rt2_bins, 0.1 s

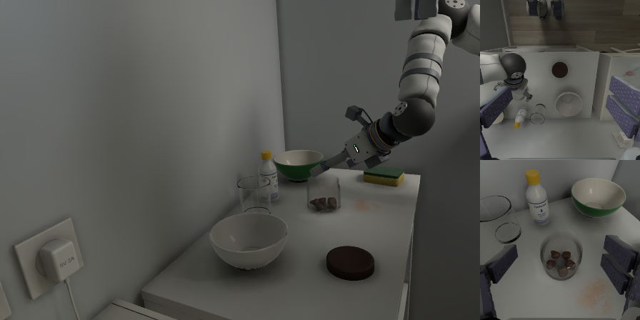R 506 -106 117, 74 -34 -58, -41 -91 0, 110. L 328 102 414, 0 0 -100, 0 100 0, 120. Camera 296 672 406, 48 -82 -31, -88 -47 -10

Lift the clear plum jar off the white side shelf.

0 134 126 116 128 128 132 21 128 128 128 128 128 128 0
